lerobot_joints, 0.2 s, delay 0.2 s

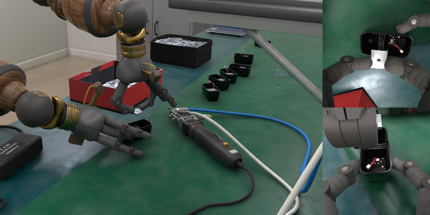R joints 26 -9 47 61 -54 -3, 659 49 29, 40 81 -44, 90 -44 0, 35, tips 0 -28 145, 23 85 141, 0 25 146, -23 86 141. L joints 43 -16 46 -16 -88 74, 672 88 71, 4 8 -100, -44 -89 -9, 14, tips 0 20 129, 23 -91 138, 0 -12 131, -23 -91 139. Torso joints 808. Camera 1151 -624 447, -46 80 -39, 86 51 3
{"right_j1.pos": 25.7, "right_j2.pos": -9.1, "right_j3.pos": 46.8, "right_j4.pos": 61.3, "right_j5.pos": -53.6, "right_j6.pos": -2.9, "right_grip.pos": 28, "right_thumb_x.pos": 0.0, "right_thumb_y.pos": -27.8, "right_thumb_z.pos": 144.7, "right_index_x.pos": 23.0, "right_index_y.pos": 85.5, "right_index_z.pos": 141.5, "right_middle_x.pos": 0.0, "right_middle_y.pos": 25.0, "right_middle_z.pos": 146.3, "right_ring_x.pos": -23.0, "right_ring_y.pos": 85.6, "right_ring_z.pos": 140.9, "left_j1.pos": 42.9, "left_j2.pos": -15.6, "left_j3.pos": 45.8, "left_j4.pos": -16.1, "left_j5.pos": -88.3, "left_j6.pos": 74.4, "left_grip.pos": 11, "left_thumb_x.pos": 0.0, "left_thumb_y.pos": 19.6, "left_thumb_z.pos": 129.3, "left_index_x.pos": 23.0, "left_index_y.pos": -91.4, "left_index_z.pos": 138.4, "left_middle_x.pos": 0.0, "left_middle_y.pos": -12.3, "left_middle_z.pos": 130.9, "left_ring_x.pos": -23.0, "left_ring_y.pos": -91.1, "left_ring_z.pos": 138.6, "t1.pos": 807.9}

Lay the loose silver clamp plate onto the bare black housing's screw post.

{"right_j1.pos": 25.6, "right_j2.pos": -9.1, "right_j3.pos": 46.9, "right_j4.pos": 61.3, "right_j5.pos": -53.7, "right_j6.pos": -2.8, "right_grip.pos": 16, "right_thumb_x.pos": 0.0, "right_thumb_y.pos": -22.5, "right_thumb_z.pos": 143.7, "right_index_x.pos": 23.0, "right_index_y.pos": 84.5, "right_index_z.pos": 141.4, "right_middle_x.pos": 0.0, "right_middle_y.pos": 18.0, "right_middle_z.pos": 144.4, "right_ring_x.pos": -23.0, "right_ring_y.pos": 85.7, "right_ring_z.pos": 140.8, "left_j1.pos": 45.1, "left_j2.pos": -15.1, "left_j3.pos": 38.0, "left_j4.pos": -15.5, "left_j5.pos": -82.8, "left_j6.pos": 75.9, "left_grip.pos": 0, "left_thumb_x.pos": 0.0, "left_thumb_y.pos": 15.9, "left_thumb_z.pos": 127.6, "left_index_x.pos": 23.0, "left_index_y.pos": -91.2, "left_index_z.pos": 138.7, "left_middle_x.pos": 0.0, "left_middle_y.pos": -6.8, "left_middle_z.pos": 128.5, "left_ring_x.pos": -23.0, "left_ring_y.pos": -91.1, "left_ring_z.pos": 138.9, "t1.pos": 807.9}
